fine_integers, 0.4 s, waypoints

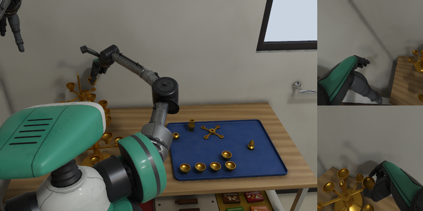R 720 -322 234, 16 37 -92, 92 -39 1, 22, tips 15 21 124, 15 72 125, 7 45 63, -10 43 56, -22 41 51. L 478 -4 586, 11 3 -99, -95 -28 -12, 96, tips 15 12 123, 21 -106 124, 4 -106 125, -13 -107 122, -28 -104 102. Base. Camera -484 89 967, 68 -44 -58, -54 -84 1
71996,-32173,23424,-23980,-15889,-5038,2239,1471,2104,12413,1517,7179,12518,668,4507,6262,-1005,4326,5590,-2173,4147,5102,47835,-378,58628,-24412,18215,-1050,9600,1510,1199,12309,2108,-10568,12422,399,-10623,12529,-1253,-10688,12155,-2812,-10443,10219,0,0,0

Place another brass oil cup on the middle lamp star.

72144,-32196,21366,-23893,-15792,-5026,739,1618,4080,11974,1739,5295,12056,666,4509,6254,-1037,4271,5609,-2125,4125,5168,47808,-389,58641,-24412,18213,-1054,9600,1510,1199,12309,2108,-10568,12422,398,-10623,12529,-1253,-10688,12155,-2812,-10443,10219,-3,22,1
